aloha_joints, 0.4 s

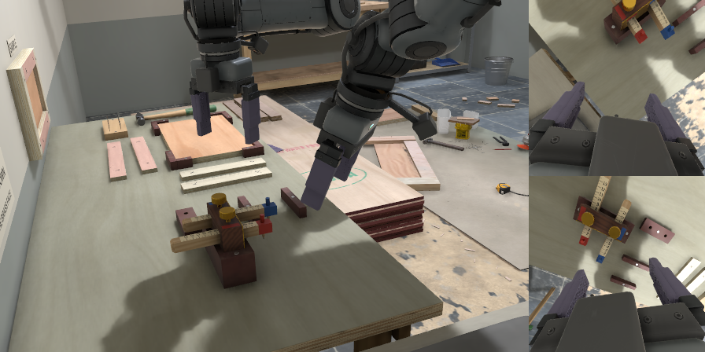R joints -11 -9 -27 107 -52 -107 37, 280 10 225, 0 0 -100, 62 -79 0, 94. L joints 22 72 -98 131 2 -44 48, 184 213 191, 25 -25 -93, -71 -71 0, 94. Torso joints 700. Base. Camera 445 822 482, -25 -89 -38, -96 29 -6
[0.388, 1.252, -1.711, 2.281, 0.030, -0.770, 0.837, 1.00, -0.196, -0.159, -0.466, 1.860, -0.901, -1.862, 0.650, 1.00, 0.700, 0.000, 0.000, 0.000]

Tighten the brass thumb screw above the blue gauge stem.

done
